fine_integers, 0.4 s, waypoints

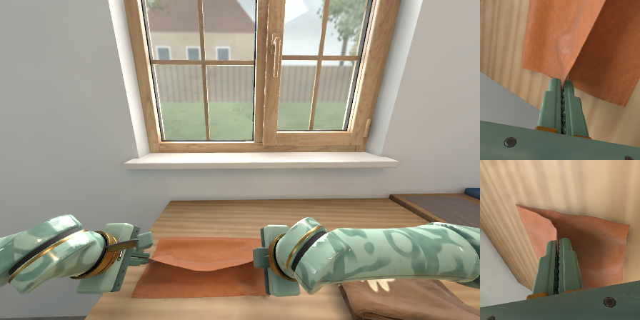R 579 -51 829, 61 23 -76, -78 -2 -63, 2. L 581 239 831, 62 -10 -78, -78 0 -62, 2. Base. Head 0 17. Camera 280 0 1176, 95 0 -30, 0 -100 0
57872,-5118,82903,-18452,16650,-4198,172,58114,23862,83056,-18348,18979,-7479,169,0,0,0,13,3016

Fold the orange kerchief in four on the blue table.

57361,-5224,82536,-18453,16664,-4187,0,57473,23857,82654,-18344,18998,-7470,0,0,-4,3,-3,3030
